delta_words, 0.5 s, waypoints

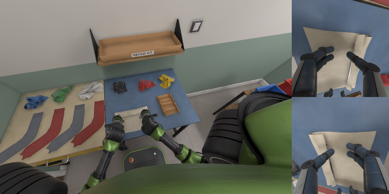R -8 781 294, -6 96 26, 21 27 -94, 30, tips 0 -24 146, 12 23 147, -12 23 147. L -190 781 250, -6 96 26, -21 -27 94, 31, tips 0 24 146, 12 -24 146, -12 -23 146. Base. Camera 1604, 0 85 53, 100 0 0

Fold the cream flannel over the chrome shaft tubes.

R right 2 up 2 near 10 tipnear 3 tipright 1 open 1t500500500i500501500m500500500 L right 2 up 2 near 10 tipnear 3 tipright 1 open 1t500500500i500499501m500499501 B500500500
